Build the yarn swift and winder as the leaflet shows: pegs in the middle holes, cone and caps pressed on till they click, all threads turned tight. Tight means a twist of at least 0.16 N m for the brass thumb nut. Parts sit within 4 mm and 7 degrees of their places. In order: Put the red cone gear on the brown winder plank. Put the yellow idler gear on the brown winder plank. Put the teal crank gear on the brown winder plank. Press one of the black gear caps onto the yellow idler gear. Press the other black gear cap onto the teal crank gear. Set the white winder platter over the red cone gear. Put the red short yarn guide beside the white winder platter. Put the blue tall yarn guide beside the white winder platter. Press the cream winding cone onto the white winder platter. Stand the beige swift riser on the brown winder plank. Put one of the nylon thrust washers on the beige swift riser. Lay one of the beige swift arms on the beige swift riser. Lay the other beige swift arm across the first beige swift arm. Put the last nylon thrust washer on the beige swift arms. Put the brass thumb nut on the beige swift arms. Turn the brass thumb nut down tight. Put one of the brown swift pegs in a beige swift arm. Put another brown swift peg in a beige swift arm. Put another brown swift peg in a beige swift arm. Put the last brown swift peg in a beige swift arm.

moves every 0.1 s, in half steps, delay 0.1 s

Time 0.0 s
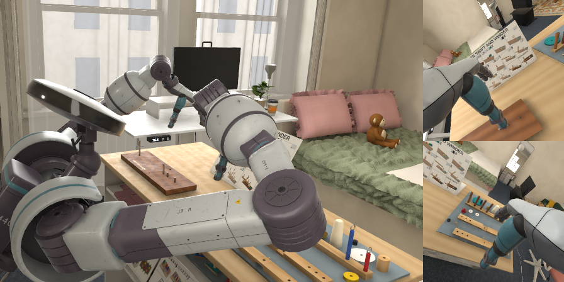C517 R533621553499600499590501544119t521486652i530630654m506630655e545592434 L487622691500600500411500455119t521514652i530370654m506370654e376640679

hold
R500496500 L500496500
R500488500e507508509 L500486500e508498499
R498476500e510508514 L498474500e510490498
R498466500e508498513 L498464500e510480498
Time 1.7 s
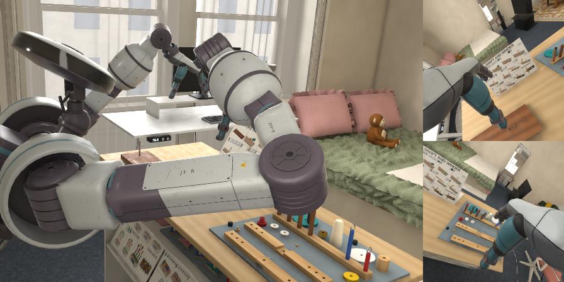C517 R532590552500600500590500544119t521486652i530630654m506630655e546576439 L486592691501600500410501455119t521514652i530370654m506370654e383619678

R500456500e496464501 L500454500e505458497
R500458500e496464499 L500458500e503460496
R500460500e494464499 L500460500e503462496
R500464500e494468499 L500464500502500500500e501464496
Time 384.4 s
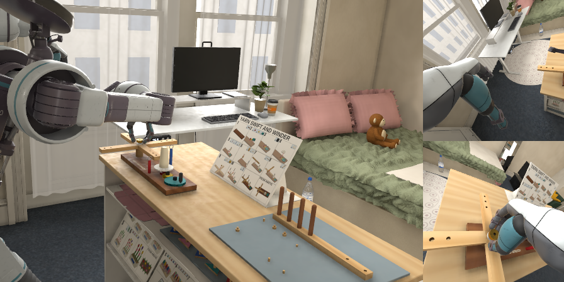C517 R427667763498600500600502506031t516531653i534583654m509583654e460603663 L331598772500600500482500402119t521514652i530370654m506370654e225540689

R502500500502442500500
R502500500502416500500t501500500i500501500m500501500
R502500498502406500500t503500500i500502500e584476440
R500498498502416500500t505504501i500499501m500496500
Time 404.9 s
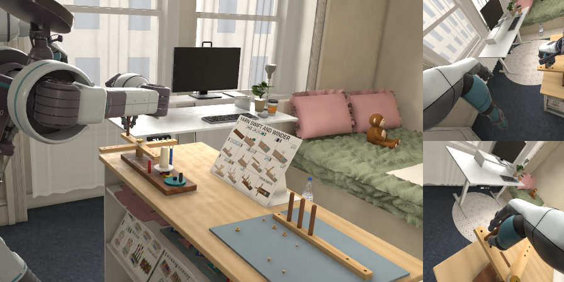C517 R408657792501600500540499592013t521541653i534575655m509575655e455596667 L331597772500600500482500402119t521514652i530370654m506370654e225540689

R500432500e504464501
R505422495e510460498
R512424488500502500500e520458491
R531444468500504500500
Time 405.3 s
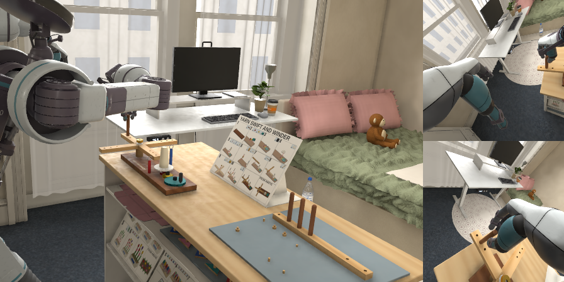C517 R408645792501600501540499592023t521536653i534580655m509580655e457588667 L331597772500600500482500402119t521514652i530370654m506370654e225540689

R550466449500506500500
R569486432498510502500e577494449
R577500421498512502500e582498440
R582506418498512502500e583502432
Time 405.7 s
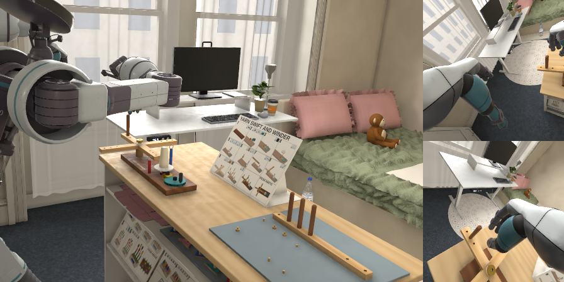C517 R418636783501600501544499590024t521536653i534580655m509580655e468584660 L331597772500600500482500402119t521514652i530370654m506370654e225540689

R582508416498512500500e580504428
R582508416498512500500e577504425
R582510416498512502500e573504424
R582510416498512502500e569506420
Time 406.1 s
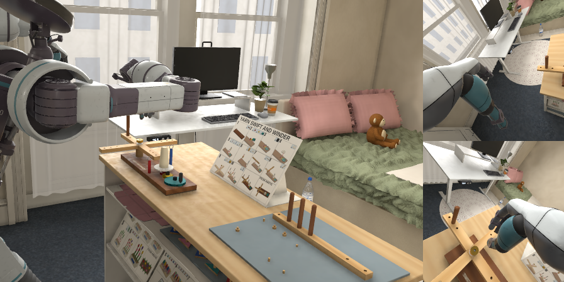C517 R435637765501600502552498585024t521536653i534580655m509580655e486585645 L331597772500600500482500402119t521514652i530370654m506370654e225540689

R584508416498512500500e563504419
R584506416498512500500e558502416
R582508416498510502500e554502413
R582506416498512502500e550502413
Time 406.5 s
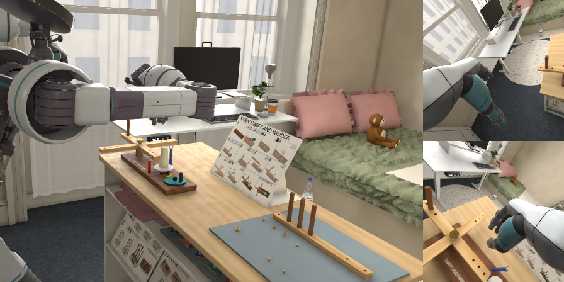C517 R452639748501600502559498581024t521536653i534580655m509580655e500586628 L331597772500600500482500402119t521514652i530370654m506370654e225540689

R582508416498512502500e546504412
R582508416498512500500e542502409
R582506416498512500500e537500409
R582506416498512500500e533500406
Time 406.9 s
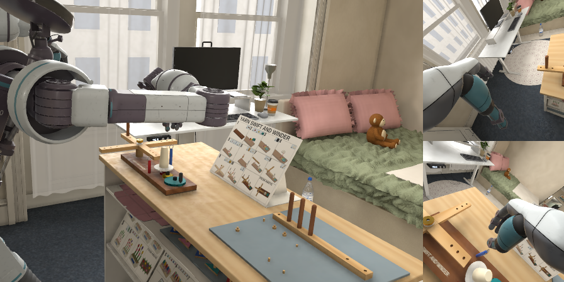C517 R469640730500600501566499576024t521536653i534580655m509580655e510587609 L331597772500600500482500402119t521514652i530370654m506370654e225540689

R582506418498512502500e529500405
R580508417498512502500e525502405
R580506417498512500500e521500402
R582506416498512500500e515500403
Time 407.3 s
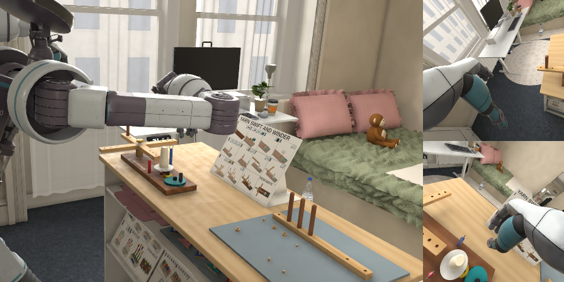C517 R487641713500600501572500570024t521536653i534580655m509580655e517587588 L331597772500600500482500402119t521514652i530370654m506370654e225540689

R582506416498510500500e511500403
R582506418500510500500e507498404
R580508417500512500500e503498405
R582504418498512500500e498498407
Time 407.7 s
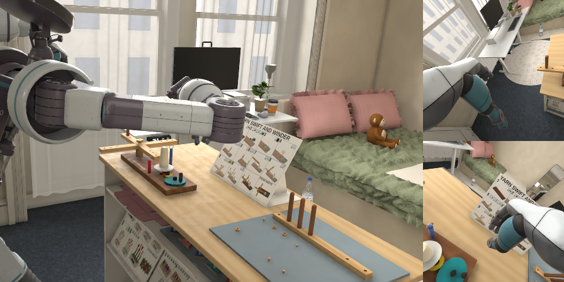C517 R504643695500600501577500564024t521536653i534580655m509580655e520587567 L331597772500600500482500402119t521514652i530370654m506370654e225540689

R580504417498512500500e496498410
R580506417500512502500e492498412
R580506415500512502500e489498415
R582502416500512500500e485494415
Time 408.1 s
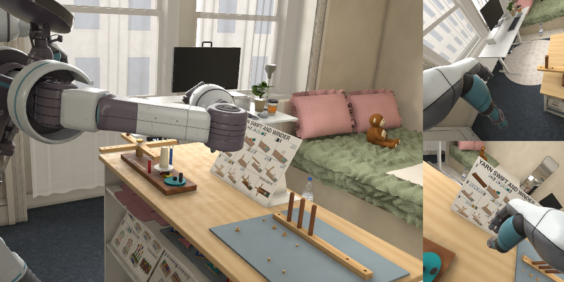C517 R521644678499600500582500557024t521536653i534580655m509580655e519587548 L331598772500600500482500402119t521514652i530370654m506370654e225540689

R580510415498512500500e484498421
R582504418500512498500e481496426
R582508418500512500500e481498430
R582504418500512500500e480496436
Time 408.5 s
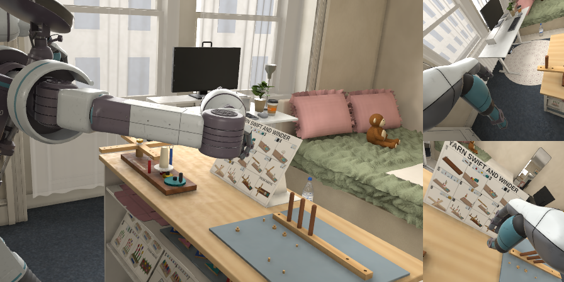C517 R538645660500600500587500549024t521536653i534580655m509580655e515586531 L331597772500600500482500402119t521514652i530370654m506370654e225540689

R580506415500512500500e478496436
R580506415500512500500e477496440
R582506416498512500500e478496446
R580506417500512500500e479496452
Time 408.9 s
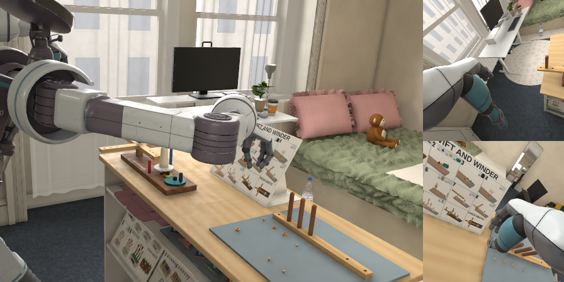C517 R556646642499600500591501542024t521536653i534580655m509580655e511585517 L331597772500600500482500402119t521514652i530370654m506370654e225540689

R580504417500512500500e479496454
R580506417500512498500e482498463
R577506421500510498500e483496467
R565512433500508500500
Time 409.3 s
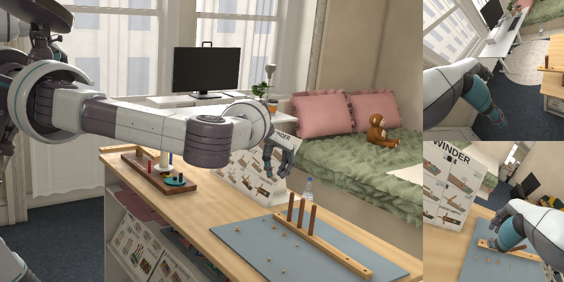C517 R573647625499600500594501534024t521536653i534580655m509580655e507584508 L331597772500600500482500402119t521514652i530370654m506370654e225540689

R553516448500508500500
R531520468
R514516486498502498500
R505510497
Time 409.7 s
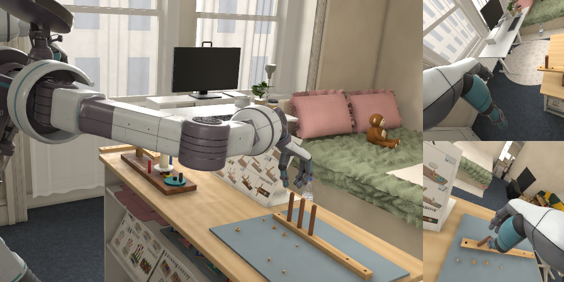C517 R584650614499600500596501529024t521536653i534580655m509580655e505584504 L331597772500600500482500402119t521514652i530370654m506370654e225540689

hold
hold
hold
R500502500
R498504500
